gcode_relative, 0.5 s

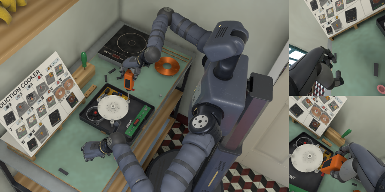R 452 -93 1072, -2 1 -100, 97 -24 -2, 36, tips 13 21 124, 23 70 125, 6 72 125, -10 43 56, -22 42 51. L 490 312 963, 0 0 -100, -100 -7 0, 14, tips 18 -26 107, 17 -67 108, 6 -44 74, -10 -40 66, -21 -39 59. Base. Camera 209 910 2253, 9 -61 -79, -96 -25 8

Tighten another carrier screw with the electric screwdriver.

T1 G91 G1 X0.5 Y0.6 Z-0.1 A-0.1 B-0.1 C-1.2 S20.4
T1 M100 (thumb) 1.8 0.5 -0.2
T2 G91 G1 X0.0 Y0.0 Z0.0 A0.0 B0.0 C0.0 S14.0
